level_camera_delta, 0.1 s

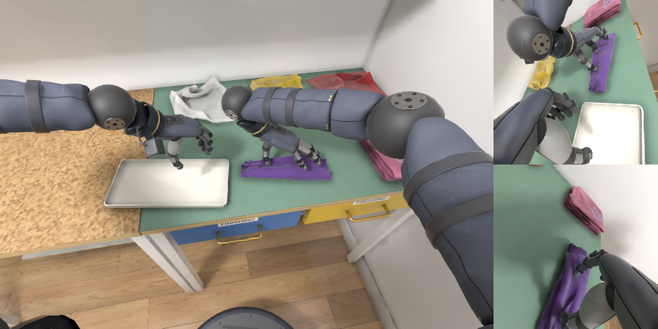R 98 514 414, 6 99 -14, 100 -6 2, 89, tips 15 9 124, 21 84 126, 4 142 111, -17 138 104, -30 100 105. L -130 445 372, 1 100 1, -77 1 -63, 60, tips 14 -10 125, 21 -84 126, 4 -84 126, -12 -85 122, -27 -87 109. Base. Head 5 52. Camera 1346, 0 79 62, 100 0 0

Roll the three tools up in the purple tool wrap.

R500500505500500500501t499500500i501501500m500501499r500501499l499502499 L491499493500496500501t500501500m500500500l500500500 B500500500
